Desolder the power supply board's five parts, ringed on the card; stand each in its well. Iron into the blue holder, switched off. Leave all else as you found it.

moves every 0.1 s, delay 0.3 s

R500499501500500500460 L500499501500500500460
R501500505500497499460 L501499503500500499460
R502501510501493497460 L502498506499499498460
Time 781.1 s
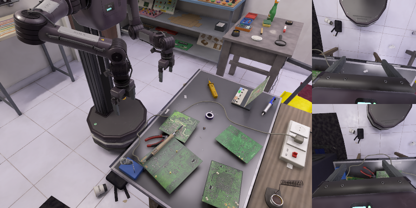C544 R462664413500600500552500586110e394567410 L513679493500600500552500586110e464642568

R503502515501489496460 L504496511498498497500
R504503520501485494460 L507495516498497496460
R504504523502483493461 L510495519498497495460
R504505523503483493500 L511494522498496494460
R505504523502483494500 L511493523497496493460
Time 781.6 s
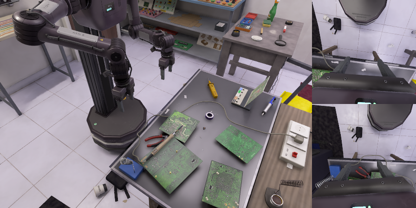C544 R463665417505600502540497592072e393567410 L514678497504600499550499587077e464642571

R505504523502483494500 L512493523497496493460
R505504524502482493500 L512493523497495493500
R505504523502482493500 L512493523497495493500
R504504523502483493500 L511493523498496493500
R504504523503483493500 L512493524498496493500
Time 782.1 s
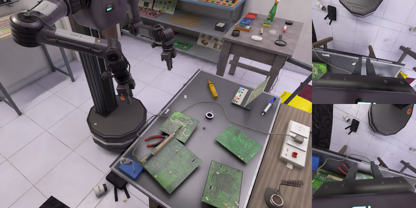C544 R466668430515598510507489599040e389569410 L521675508516599495543498590005e463643584

R504504523503483493500e504501500 L512493524497496493500
R504505524502483494500 L511493523497496493500
R504504524502483493500 L512493523497496493500
R503504524502483493500 L512493524498496493500
R503504523502483493500 L512493524498495493500
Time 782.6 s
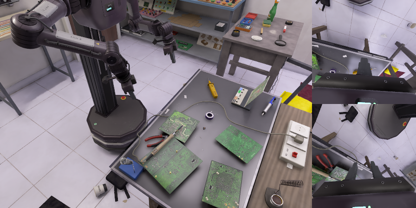C544 R468671442523595521472486595040e388571410 L527671521530595492535497594000e462641598

R504504523502482494500 L511493523497496493500
R504504523502483494500 L511493523497496493500
R503504523503483493500 L511493523497496494500
R503504524503483493500e513502499 L510493521498496494500
R503504523502483493500 L509493519498496494500
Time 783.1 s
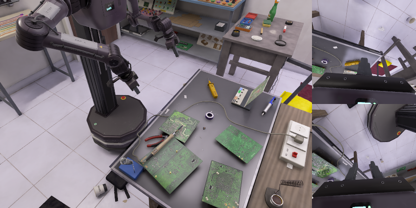C544 R471674455525591533440488579040e392573410 L533667533543590490527498596000e459636611

R504503523502483493500 L509495517498497495500
R503504523502483493500 L507495514499498496500
R502504520502484494500 L505496512499498496500
R501503517502487495500 L504497510499498497500
R501502513501491496500 L502498507499499498500
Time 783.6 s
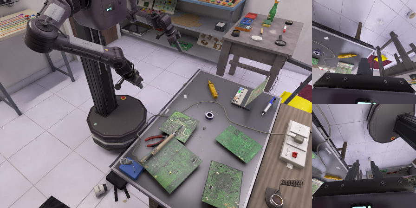C544 R473676468524586545416494554040e398575410 L539664544553584489521500598000e455633619

R500501508500494498500 L501498504
R500500505500497499500
L499500501500499500500
hold
L500499501
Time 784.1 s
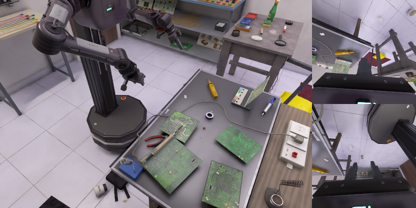C544 R474678475520583552407500537040e404577410 L541663548556582489519500598000e452631622

hold
hold
hold
L499500501
R499499501 L498499501
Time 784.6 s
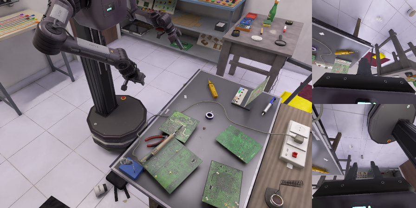C544 R474678475520583552407500537040e405577410 L541663548556582490518500598000e453630622

hold
hold
R499499500 L499500501
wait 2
R499499501
Re500502499 L499499501e500509497
Re498505499 Le498516494
Re496508499 L500498501e497521490
